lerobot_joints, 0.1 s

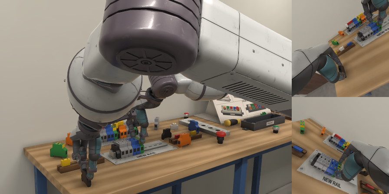R joints 123 -6 -89 78 49 -84 79, 770 338 64, 4 -2 -100, 99 11 3, 24, tips 22 25 153, 23 82 155, 9 56 79. L joints 47 112 -33 117 71 -29 45, 608 585 45, 3 1 -100, -99 -13 -3, 14, tips 21 -32 153, 23 -78 155, 9 -54 81. Torso joints 291. Camera -262 860 451, 86 -46 -20, -47 -88 2
{"right_j1.pos": 123.2, "right_j2.pos": -5.8, "right_j3.pos": -88.8, "right_j4.pos": 78.4, "right_j5.pos": 48.9, "right_j6.pos": -84.2, "right_j7.pos": 79.1, "right_grip.pos": 20, "right_thumb_x.pos": 21.5, "right_thumb_y.pos": 24.6, "right_thumb_z.pos": 153.5, "right_index_x.pos": 23.3, "right_index_y.pos": 81.7, "right_index_z.pos": 155.0, "right_middle_x.pos": 8.9, "right_middle_y.pos": 56.1, "right_middle_z.pos": 78.5, "left_j1.pos": 46.9, "left_j2.pos": 112.2, "left_j3.pos": -33.3, "left_j4.pos": 117.1, "left_j5.pos": 71.3, "left_j6.pos": -29.0, "left_j7.pos": 45.2, "left_grip.pos": 12, "left_thumb_x.pos": 21.4, "left_thumb_y.pos": -31.6, "left_thumb_z.pos": 153.0, "left_index_x.pos": 23.4, "left_index_y.pos": -78.1, "left_index_z.pos": 154.6, "left_middle_x.pos": 8.5, "left_middle_y.pos": -53.9, "left_middle_z.pos": 80.9, "t1.pos": 290.8}

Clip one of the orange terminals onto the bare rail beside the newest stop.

{"right_j1.pos": 125.4, "right_j2.pos": -3.6, "right_j3.pos": -87.4, "right_j4.pos": 80.9, "right_j5.pos": 51.5, "right_j6.pos": -83.1, "right_j7.pos": 75.2, "right_grip.pos": 26, "right_thumb_x.pos": 21.5, "right_thumb_y.pos": 18.5, "right_thumb_z.pos": 153.5, "right_index_x.pos": 22.3, "right_index_y.pos": 89.7, "right_index_z.pos": 155.0, "right_middle_x.pos": 8.9, "right_middle_y.pos": 55.1, "right_middle_z.pos": 82.5, "left_j1.pos": 47.1, "left_j2.pos": 113.2, "left_j3.pos": -32.7, "left_j4.pos": 117.4, "left_j5.pos": 73.1, "left_j6.pos": -29.3, "left_j7.pos": 44.3, "left_grip.pos": 0, "left_thumb_x.pos": 23.4, "left_thumb_y.pos": -49.4, "left_thumb_z.pos": 148.9, "left_index_x.pos": 25.7, "left_index_y.pos": -61.3, "left_index_z.pos": 149.6, "left_middle_x.pos": 8.5, "left_middle_y.pos": -54.9, "left_middle_z.pos": 79.6, "t1.pos": 291.4}
